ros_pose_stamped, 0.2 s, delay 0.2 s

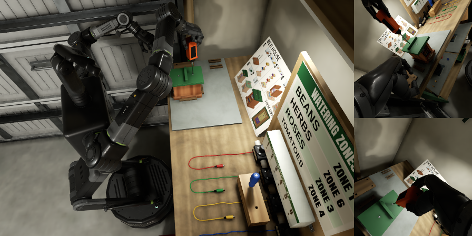R 526 169 336, 0 1 -100, 100 8 0, 36, tips 15 20 124, 24 70 125, 7 71 125, -10 43 56, -22 42 51. L 352 390 186, 8 -9 -99, -66 75 -12, 10, tips 18 -29 106, 18 -64 108, 6 -43 74, -10 -40 66, -21 -39 59. Base. Camera 222 -675 1015, 12 57 -81, 94 -33 -9
right_pose: {position: {x: 0.5255, y: 0.1692, z: 0.3362}, orientation: {x: -0.678, y: -0.735, z: -0.005, w: 0.004}}
right_gripper: {position: 0.0358}
right_thumb: {thumb_x: 0.0147, thumb_y: 0.0197, thumb_z: 0.1240}
right_index: {index_x: 0.0236, index_y: 0.0703, index_z: 0.1253}
right_middle: {middle_x: 0.0066, middle_y: 0.0707, middle_z: 0.1251}
right_ring: {ring_x: -0.0102, ring_y: 0.0430, ring_z: 0.0556}
right_little: {little_x: -0.0219, little_y: 0.0419, little_z: 0.0506}
left_pose: {position: {x: 0.3521, y: 0.3905, z: 0.1858}, orientation: {x: -0.352, y: 0.934, z: -0.058, w: 0.022}}
left_gripper: {position: 0.0098}
left_thumb: {thumb_x: 0.0177, thumb_y: -0.0291, thumb_z: 0.1064}
left_index: {index_x: 0.0181, index_y: -0.0644, index_z: 0.1077}
left_middle: {middle_x: 0.0063, middle_y: -0.0434, middle_z: 0.0739}
left_ring: {ring_x: -0.0095, ring_y: -0.0399, ring_z: 0.0660}
left_little: {little_x: -0.0211, little_y: -0.0392, little_z: 0.0592}
base: {forward: 0.0000, left: 0.0000, turn_left: 0.000}

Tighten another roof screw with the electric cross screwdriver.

right_pose: {position: {x: 0.5251, y: 0.1702, z: 0.3300}, orientation: {x: -0.678, y: -0.735, z: 0.000, w: 0.006}}
right_gripper: {position: 0.0206}
right_thumb: {thumb_x: 0.0182, thumb_y: 0.0525, thumb_z: 0.1132}
right_index: {index_x: 0.0218, index_y: 0.0543, index_z: 0.1211}
right_middle: {middle_x: 0.0058, middle_y: 0.0549, middle_z: 0.1193}
right_ring: {ring_x: -0.0106, ring_y: 0.0425, ring_z: 0.0561}
right_little: {little_x: -0.0212, little_y: 0.0410, little_z: 0.0514}
left_pose: {position: {x: 0.3526, y: 0.3908, z: 0.1858}, orientation: {x: -0.352, y: 0.934, z: -0.057, w: 0.022}}
left_gripper: {position: 0.0102}
left_thumb: {thumb_x: 0.0177, thumb_y: -0.0286, thumb_z: 0.1064}
left_index: {index_x: 0.0181, index_y: -0.0638, index_z: 0.1076}
left_middle: {middle_x: 0.0063, middle_y: -0.0435, middle_z: 0.0732}
left_ring: {ring_x: -0.0096, ring_y: -0.0398, ring_z: 0.0660}
left_little: {little_x: -0.0209, little_y: -0.0393, little_z: 0.0593}
